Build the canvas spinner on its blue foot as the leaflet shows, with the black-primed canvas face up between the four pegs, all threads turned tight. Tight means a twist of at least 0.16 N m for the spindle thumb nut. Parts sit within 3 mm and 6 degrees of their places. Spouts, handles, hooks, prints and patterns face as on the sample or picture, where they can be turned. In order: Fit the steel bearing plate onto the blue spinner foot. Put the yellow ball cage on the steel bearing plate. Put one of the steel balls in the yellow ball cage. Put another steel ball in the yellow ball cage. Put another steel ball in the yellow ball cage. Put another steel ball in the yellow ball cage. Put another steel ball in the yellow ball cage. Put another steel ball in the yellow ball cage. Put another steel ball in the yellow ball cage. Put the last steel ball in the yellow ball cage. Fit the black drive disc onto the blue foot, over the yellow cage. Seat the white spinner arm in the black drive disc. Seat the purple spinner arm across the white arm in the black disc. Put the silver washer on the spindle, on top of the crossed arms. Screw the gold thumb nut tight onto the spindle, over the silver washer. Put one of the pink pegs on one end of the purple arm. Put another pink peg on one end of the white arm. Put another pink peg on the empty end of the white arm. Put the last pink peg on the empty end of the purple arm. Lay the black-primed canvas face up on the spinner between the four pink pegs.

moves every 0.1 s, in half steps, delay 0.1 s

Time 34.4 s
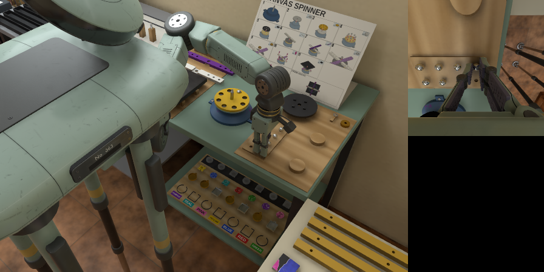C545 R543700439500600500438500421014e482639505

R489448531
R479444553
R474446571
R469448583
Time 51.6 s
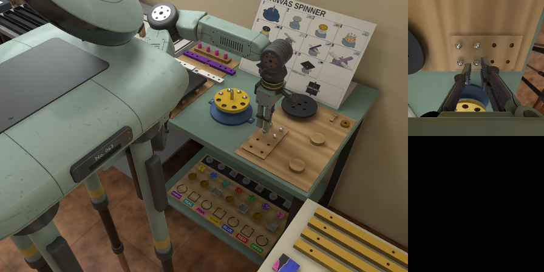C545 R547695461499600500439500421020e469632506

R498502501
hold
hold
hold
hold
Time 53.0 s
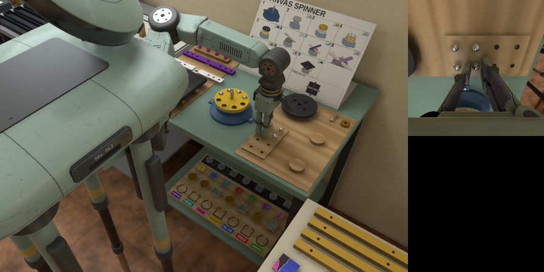C545 R547700461500600500438500421020e469635507

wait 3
R500500500500500500497
hold
hold
R498478504
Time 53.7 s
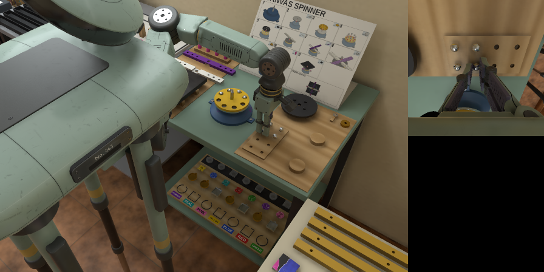C545 R547700461500600500438500421014e469635507

R494456509
R478442528
R463440549
R452448566
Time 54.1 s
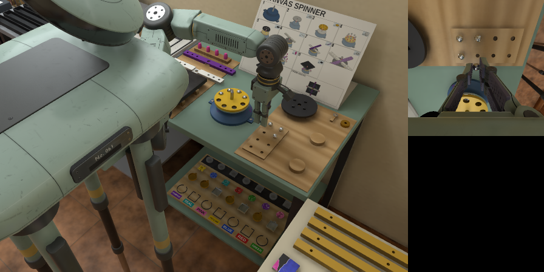C545 R544691465500600500438500421014e465632506

R446460572
R448478568
R457496555
R475516535
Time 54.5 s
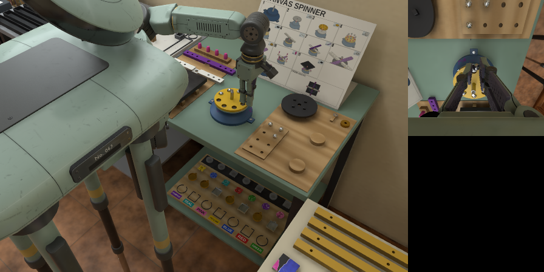C545 R533683479500600499438500421014e448633506

R491530515
R498528504
R500518500
hold
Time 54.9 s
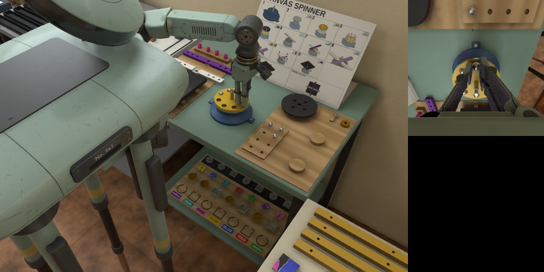C545 R531688483500600500438500421014e444636506

hold
R500502500
hold
hold
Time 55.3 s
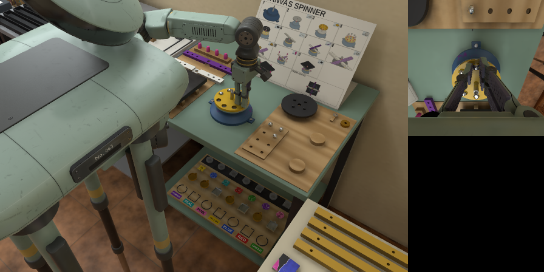C545 R531689483500600500438500421014e444636506

hold
R500498500500498500506
hold
R500500500
hold
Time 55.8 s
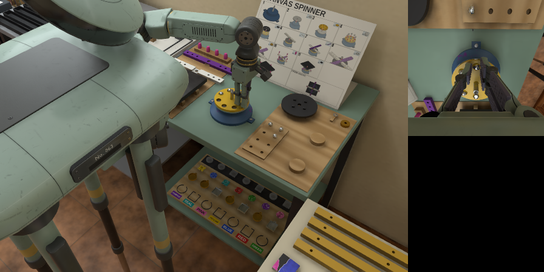C545 R531689483500600500439500421020e444636506

hold
hold
R501484497
R506468494
R521468477
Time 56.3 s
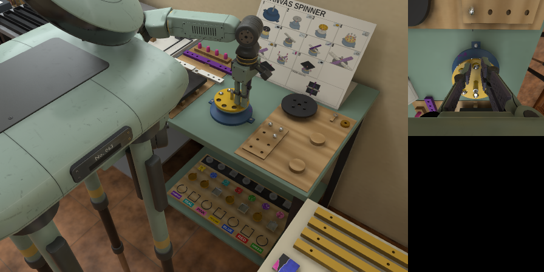C545 R531687482500600500439500421020e444636506

R539480457
R554494440
R561506431
R563516427e594508503
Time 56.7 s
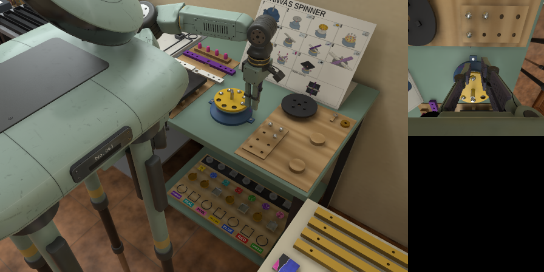C545 R540684472500600500439500421020e454631506

R562522430e598528505
R558532438e587526500
R547538447
R528536469
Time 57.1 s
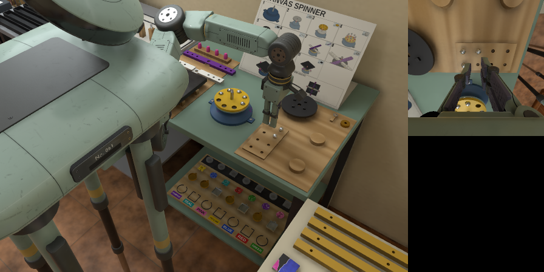C545 R553689458499600500439500421020e475634505

R510532489
R501520497
hold
hold
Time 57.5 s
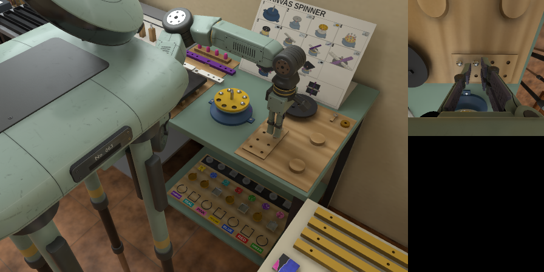C545 R555695455500600500439500421020e480636505

hold
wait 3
R500514500
R500528500
R500526500
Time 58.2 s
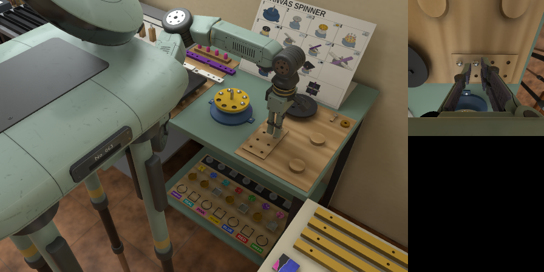C545 R555696455500600500439500421020e480636505

R500516500
R500508500
hold
hold
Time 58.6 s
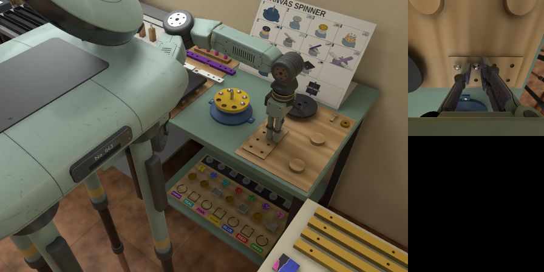C545 R555700455500600500439500421020e480638506

R500500500500502500492
hold
hold
hold
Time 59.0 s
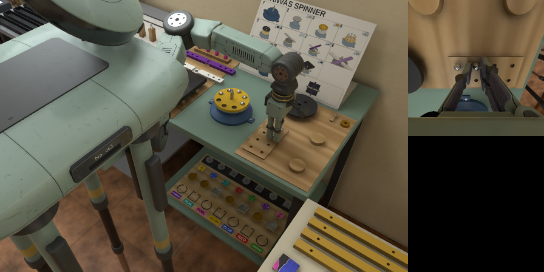C545 R555700455500600500438500421015e480638506

hold
R500500500500500500497
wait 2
R498480501
R493460507
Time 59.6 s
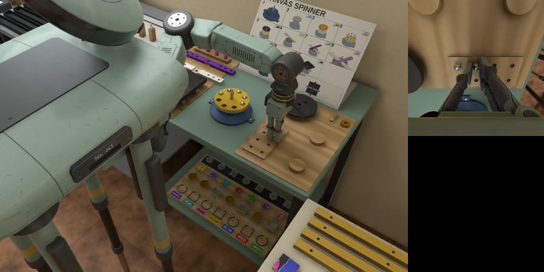C545 R555700455500600500438500421014e480638506

R475446520
R455444533
R440446544
R430448551
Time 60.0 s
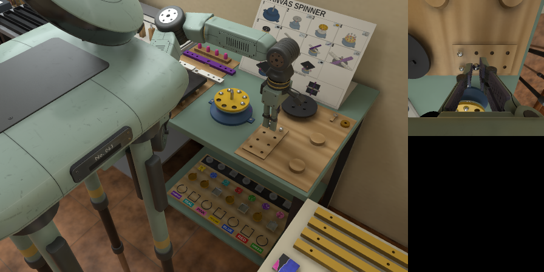C545 R550690459500600500438500421014e473634506

R427456553
R423460558
R421468559
R421476559
